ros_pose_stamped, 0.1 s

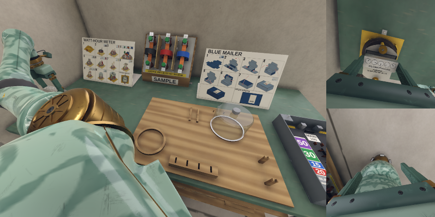R 167 -253 440, -1 0 -100, -63 -78 0, 110. L -91 792 1019, 0 0 -100, 68 -73 0, 87. Base. Head 58 44. Camera 112 70 1369, 38 61 -69, 85 -52 0
right_pose: {position: {x: 0.1672, y: -0.2529, z: 0.4404}, orientation: {x: 0.943, y: -0.333, z: -0.005, w: 0.000}}
right_gripper: {position: 0.1100}
left_pose: {position: {x: -0.0914, y: 0.7922, z: 1.0185}, orientation: {x: -0.931, y: -0.365, z: 0.002, w: 0.000}}
left_gripper: {position: 0.0870}
base: {forward: 0.0000, left: 0.0000, turn_left: 0.000}
head: {pan: 1.019, tilt: 0.767}

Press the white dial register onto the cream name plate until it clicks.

right_pose: {position: {x: 0.1672, y: -0.2530, z: 0.4403}, orientation: {x: 0.943, y: -0.333, z: -0.005, w: 0.000}}
left_pose: {position: {x: -0.0913, y: 0.7923, z: 1.0181}, orientation: {x: -0.931, y: -0.365, z: 0.002, w: 0.000}}
left_gripper: {position: 0.0769}
